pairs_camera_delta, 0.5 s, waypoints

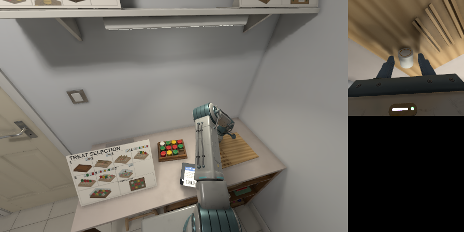R 304 201 1026, -19 70 69, -38 60 -71, 54. Base. Head -14 40. Camera 855, 0 -77 -64

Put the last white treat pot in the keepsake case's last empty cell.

position x=-2 y=+12 z=+9 rotation rx=+12.6 ry=-20.2 rz=+24.1 | base forward=+0 left=+0 turn_left=+0.0
